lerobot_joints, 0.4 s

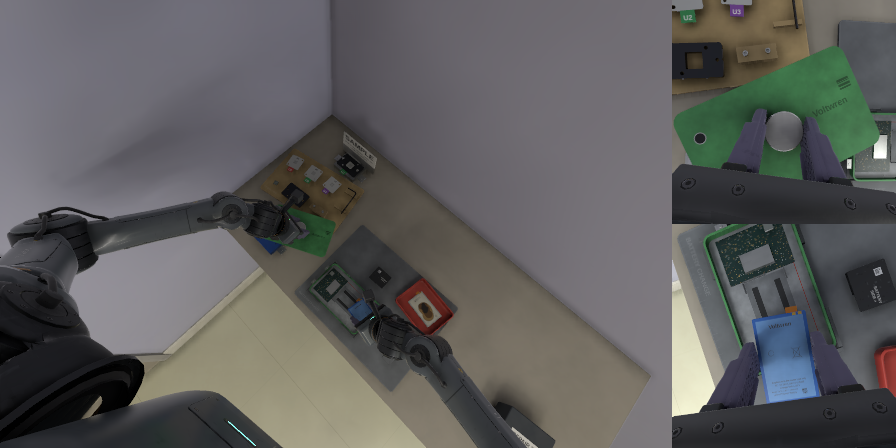R joints 28 24 -83 85 -28 -34 -139, 319 15 68, 13 39 -91, 94 -33 0, 54. L joints 1 51 -37 98 -29 -36 -118, 409 304 123, 39 -12 -91, -30 -95 -1, 37. Torso joints 756. Base. Camera 206 32 983, 30 21 -93, 57 -82 0
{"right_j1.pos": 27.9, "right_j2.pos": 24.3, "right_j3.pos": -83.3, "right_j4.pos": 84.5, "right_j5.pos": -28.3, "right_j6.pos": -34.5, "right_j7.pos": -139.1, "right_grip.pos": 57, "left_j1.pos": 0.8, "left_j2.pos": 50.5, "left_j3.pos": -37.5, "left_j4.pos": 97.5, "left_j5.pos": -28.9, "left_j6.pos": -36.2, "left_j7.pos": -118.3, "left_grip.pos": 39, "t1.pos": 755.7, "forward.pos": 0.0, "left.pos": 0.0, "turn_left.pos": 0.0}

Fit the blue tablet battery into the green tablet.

{"right_j1.pos": 30.8, "right_j2.pos": 12.1, "right_j3.pos": -84.9, "right_j4.pos": 69.3, "right_j5.pos": -32.1, "right_j6.pos": -29.9, "right_j7.pos": -145.9, "right_grip.pos": 47, "left_j1.pos": 0.8, "left_j2.pos": 50.5, "left_j3.pos": -37.5, "left_j4.pos": 97.5, "left_j5.pos": -28.8, "left_j6.pos": -36.1, "left_j7.pos": -118.4, "left_grip.pos": 29, "t1.pos": 756.3, "forward.pos": 0.0, "left.pos": 0.0, "turn_left.pos": 0.0}
